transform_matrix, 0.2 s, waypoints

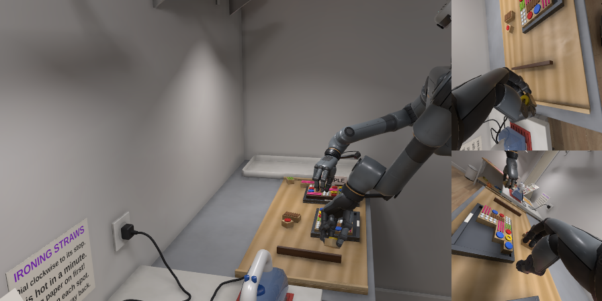R 469 -142 106, 11 31 -94, 32 89 33, 43, tips 17 17 124, 26 76 125, 6 76 125, -13 41 67. L 378 350 130, 10 54 -84, -68 65 34, 27, tips 17 -25 123, 26 -69 125, 6 -69 124, -13 -42 57. Base. Camera 280 1515 709, 33 -91 -26, -94 -33 -3
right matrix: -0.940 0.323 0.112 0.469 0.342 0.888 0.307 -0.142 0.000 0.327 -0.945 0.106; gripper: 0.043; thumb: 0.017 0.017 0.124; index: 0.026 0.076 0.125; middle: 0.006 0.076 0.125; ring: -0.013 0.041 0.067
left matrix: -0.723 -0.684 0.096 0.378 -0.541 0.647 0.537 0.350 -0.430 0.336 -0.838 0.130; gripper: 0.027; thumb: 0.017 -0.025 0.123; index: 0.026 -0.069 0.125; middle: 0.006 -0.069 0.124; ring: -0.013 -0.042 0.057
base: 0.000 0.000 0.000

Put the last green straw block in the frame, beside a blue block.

right matrix: -0.883 0.450 0.134 0.502 0.469 0.850 0.240 -0.190 -0.005 0.275 -0.961 0.107; middle: 0.006 0.077 0.125
left matrix: -0.787 -0.607 0.114 0.381 -0.497 0.731 0.467 0.292 -0.367 0.311 -0.877 0.121; gripper: 0.013; thumb: 0.018 -0.036 0.121; index: 0.026 -0.065 0.124; middle: 0.006 -0.064 0.123
